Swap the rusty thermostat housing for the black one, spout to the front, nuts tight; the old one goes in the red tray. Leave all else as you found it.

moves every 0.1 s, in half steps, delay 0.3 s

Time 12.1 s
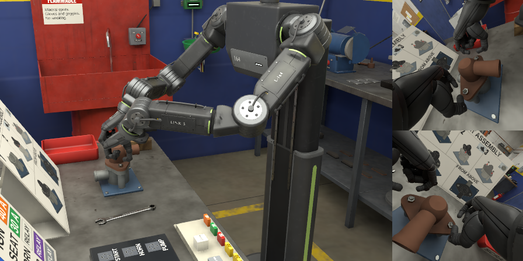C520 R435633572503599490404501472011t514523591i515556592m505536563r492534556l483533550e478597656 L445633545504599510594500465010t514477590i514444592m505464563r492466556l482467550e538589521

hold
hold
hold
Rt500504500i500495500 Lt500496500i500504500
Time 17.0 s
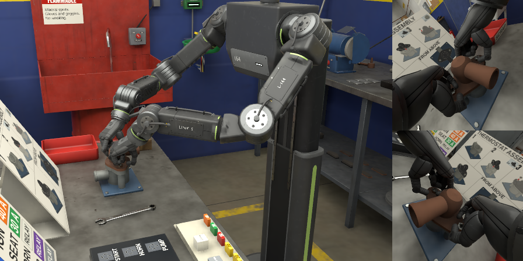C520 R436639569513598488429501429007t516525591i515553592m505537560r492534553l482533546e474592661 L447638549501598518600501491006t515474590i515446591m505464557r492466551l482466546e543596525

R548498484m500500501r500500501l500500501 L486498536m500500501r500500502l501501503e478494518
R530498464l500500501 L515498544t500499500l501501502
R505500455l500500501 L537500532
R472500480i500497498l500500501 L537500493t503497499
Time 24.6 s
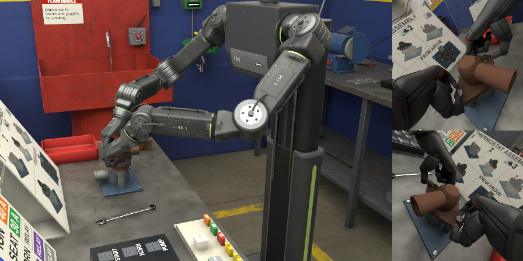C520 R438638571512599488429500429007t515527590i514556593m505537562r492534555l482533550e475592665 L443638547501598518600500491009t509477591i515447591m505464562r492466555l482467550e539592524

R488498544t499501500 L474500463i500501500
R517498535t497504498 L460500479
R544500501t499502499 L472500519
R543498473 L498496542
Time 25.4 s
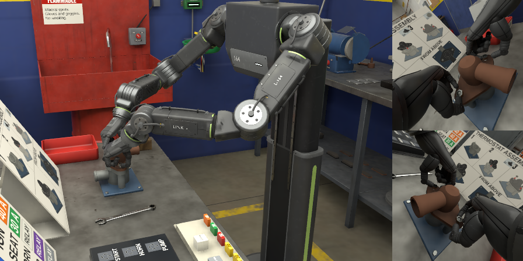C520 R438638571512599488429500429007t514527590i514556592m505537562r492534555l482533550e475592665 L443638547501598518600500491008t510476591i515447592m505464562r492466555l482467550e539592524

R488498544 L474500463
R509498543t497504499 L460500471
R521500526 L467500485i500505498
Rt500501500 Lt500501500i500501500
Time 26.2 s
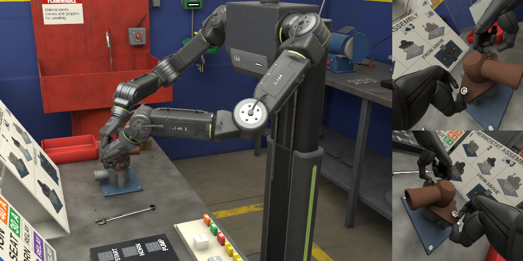C520 R435638575512599488429500429006t514526591i515553592m505537562r492534555l482533550e475591667 L442638544501598518600500491006t515474591i515447592m505464562r492466555l482467550e539592524

R532498463 L509498545
R520498450 L530498546
R500498451 L547498530t506498500
R469496485 L542498496t508497499
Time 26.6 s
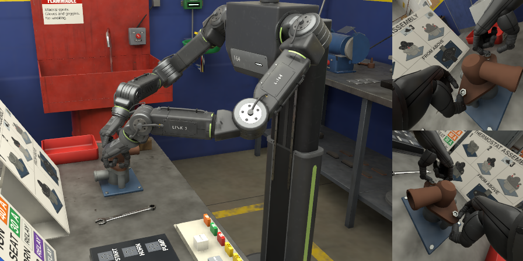C520 R436638575512599488429500430007t514526590i514554592m505537562r492534555l482533550e475591667 L442638545501598517600500491008t512475591i515447592m505464562r492466555l482467550e539592524

R458498521 L517500463t503499500
R480500542 L482500459
R509500545e503492547 L460500471t500501500
R538500511e507502527 L466500502i499504498
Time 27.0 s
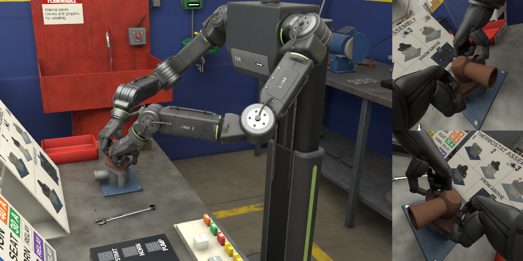C520 R436638569513599488429501429007t515525591i515553592m505537562r492534555l482533550e474592661 L448638549501598518600501491006t515474590i515446593m505464562r492466555l482467550e543595523

R548498480 L489498538e478496518
R525498461 L521496544t500498500
R498500459i501496498 L542496529t503497500
R480498484 L536498489t502496499
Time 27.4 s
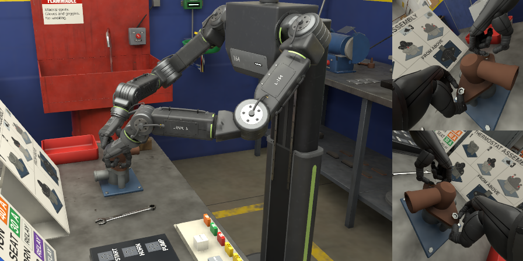C520 R436638574512599488429500429007t514526591i514555593m505537562r492534555l482533550e474591666 L442638545502598518600500491009t513476591i515447592m505464562r492466555l482467550e540592524

R484498508 L516500457t501499500
R495500520 L483500459
R500500518 L464500472
L469500508
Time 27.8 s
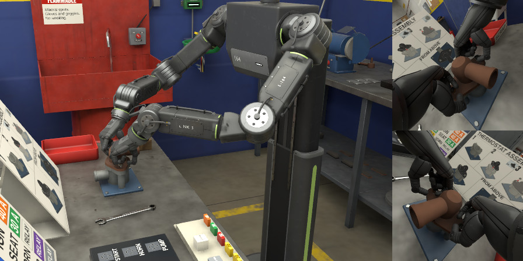C520 R436638569513599488429501429006t514526591i515553591m505537562r492534555l482533550e474592661 L447638549501598518600501491006t515474591i515447592m505464562r492466555l482467550e543594522

L487496540
L521496542t500499499
L542496529
L536500489
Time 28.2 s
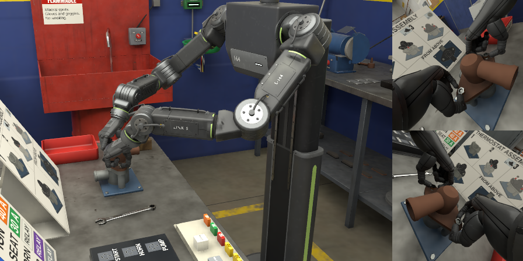C520 R436638571512599488429500429006t514526591i515553591m505537562r492534555l482533550e474592663 L443638545501598518600500491008t514476591i515447592m505464562r492466555l482467550e539592523

L516500457
L485500458
L462500472
L468500512
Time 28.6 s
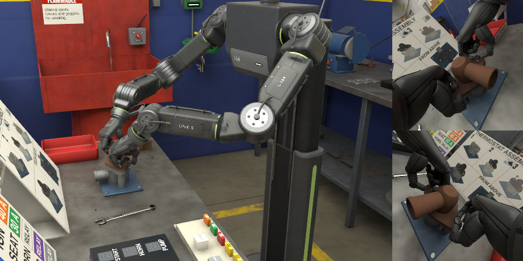C520 R436638572512599488429500429006t514526591i515553591m505537562r492534555l482533550e474592664 L447638549501598518600501491006t514474590i515447592m505464562r492466555l482467550e543594522

L488496542
L521496544
L542496529
L537498491t505497499
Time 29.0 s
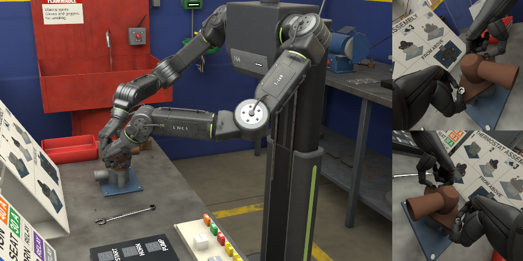C520 R436638571512599488429501429006t514526591i515553591m505537562r492534555l482533550e474592663 L442638545502598518600500491007t513475590i515447592m505464562r492466555l482467550e539592523

L516500459t501499500
L483500459
L464500470
Ri500499500 L478500493
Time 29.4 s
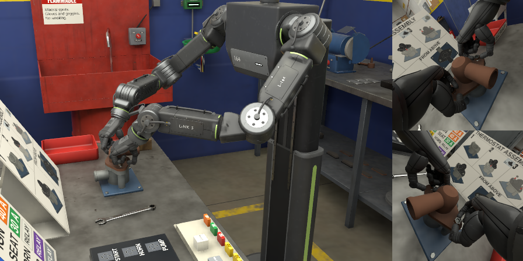C520 R436638572512599488429500429006t514526591i515553591m505537562r492534555l482533550e474592664 L447638549501598518600501491006t515474590i515446592m505464562r492466555l482467550e543595523

L500496515
L516498521
L517498516
hold
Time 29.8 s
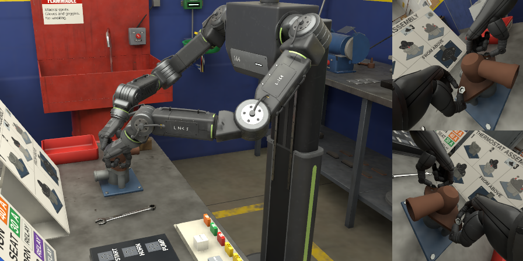C520 R436638571512599488429501429006t514526591i515553591m505537562r492534555l482533550e474592663 L443638544501598518600500491006t515474590i515447592m505464562r492466555l482467550e540592523

hold
hold
hold
hold
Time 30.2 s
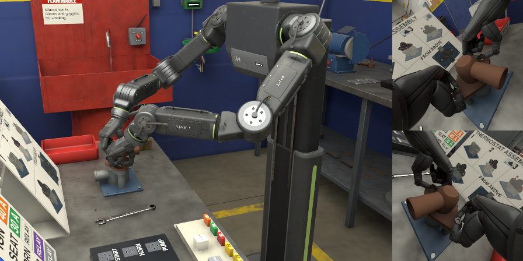C520 R436638571512599488429500429006t514526591i515553592m505537562r492534555l482533550e474592663 L445638547501598518600501491006t514474590i515447592m505464562r492466555l482467550e541593523

L502498501
Rt500497500i499502500 L502498501500498500500t500502500i500498500
L502498501500486500500
R502498500500502500500t500498500 L504498501500474500500t500502500i500498500
Ri500501500 L504498501500464500500
R502498500500504500500 L504498501500462500500
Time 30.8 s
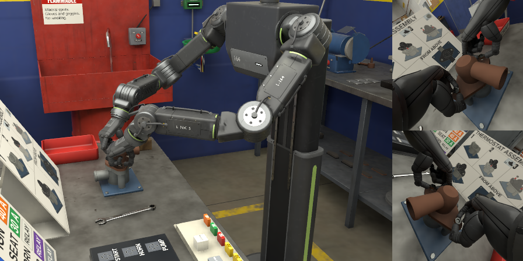C520 R436638571512599488429500429007t514526590i515553592m505537562r492534555l482533550e474592664 L445638547501598518600500491006t514474590i515447592m505464562r492466555l482467550e541593523

L502498500500460500500e503510514
L504498499500462500500
L502498500500472500500
hold
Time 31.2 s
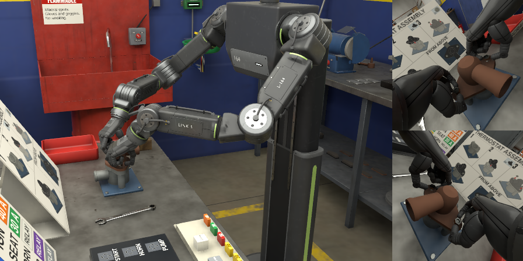C520 R436638571512599488429501430009t514524590i515555592m505537562r492534555l482533550e474592663 L445638547498598518600500508009t514476590i515445592m505464562r492466555l482467550e543596525

L502498501
hold
hold
hold
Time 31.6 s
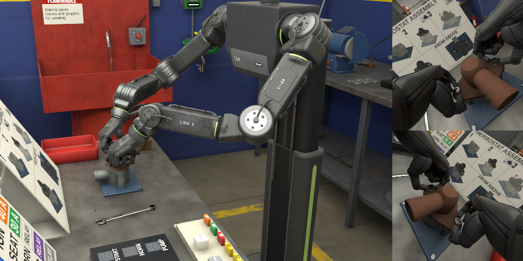C520 R436638571512599488428501431009t514524590i515555592m505537562r492534555l482533550e474592663 L445638547495598518597500526009t514476590i515445592m505464562r492466555l482467550e543597527

hold
Rt500503500i500497500 Lt500497500i500503500
Rt500505500i500495500 Lt500495500i500505500
Li500505500
Ri501495500 Li500501500
Rt500497500 Li500500499
Rt501500498i501496498
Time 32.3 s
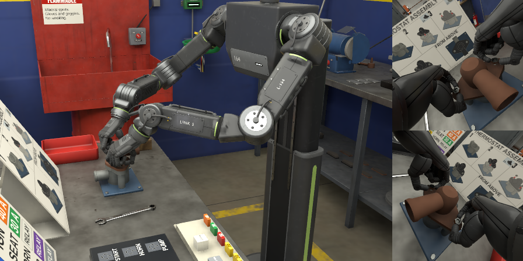C520 R436638571512599488428501431006t514526590i515553592m505537562r492534555l482533550e474592663 L445638547495598517597500526006t514474590i515447592m505464562r492466555l482467550e543597527

Rt501505497i501493496m500500497r500500498l500500498 Lt500501499i501505498m500500499
Rt501509496i502491494 Lt501497497i502509496m500500498r500500498l500500498
R504498501500498500500r500500497 Lt501493496i502511495m500500497
R504496501500490500500t501509496i502490495m500500497l500500498 L504496501500490500500m500500497r500500497l501500498
R504494501500480500500r500500498 L504494501500482500500t501493497i502510496m500500497l501499498
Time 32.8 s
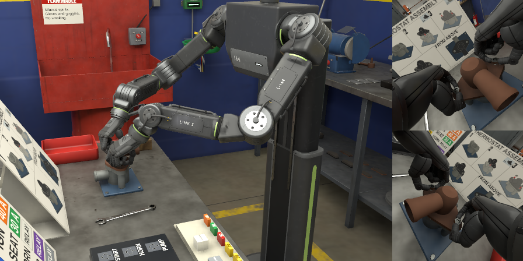C520 R436638571512599488428501431003t515527590i515549592m505537561r492534555l482533549e474592663 L445638547495598517597500526003t514471590i515447592m505464562r492466555l482467550e543597527

R504492501498476500500m500500497r500500498l501500498 L506492500500476502500m500500497r500500498
R504490499498476500500m500500497r500500498l501501498 L506490500499476502500i501510495r500500498l500500498
R504486501500482500500 L504488501499480502500m500500497r500500498l500500498
R504480501500486502500m500500498r500500498l500500498 L505482503t501492496r500500498
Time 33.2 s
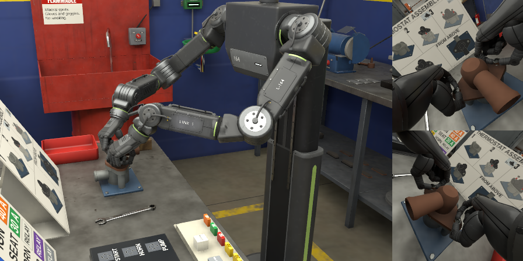C520 R436638571513599489431501427002t515529589i518549591m505537557r492533552l482533547e474591663 L445638547495598517595499530001t514471589i516450591m505464559r492466552l483467547e543598527

R504470501 L506472500500494500500
R509466502t502510496i499489494m500501498r500501498l500500498 L510466500m500499498r499500498l500499498e492488485
R522476513500502500500 L522476490500504500500e509490471
R540488527500504498500 L540486480500512500500
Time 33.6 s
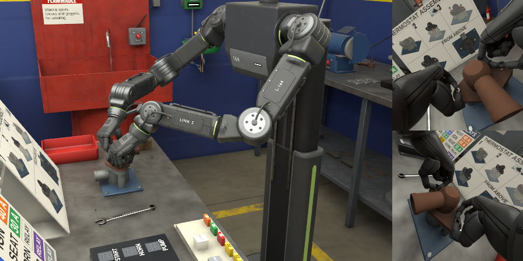C520 R435637571514599490440501420002t515529590i519548592m505537555r492533550l483534545e472589664 L444637547492598516591500541001t514471590i515451591m505464555r492466550l482467545e543599530

R565496546500506500500 L568496468500522500500m500499499r500499499l500499499
R585498561500508500500r500501499l500501500 L589498461500528500500
R598500568500510500500 L600504456500532500500
R598506570500510498500 L600512456502534500500
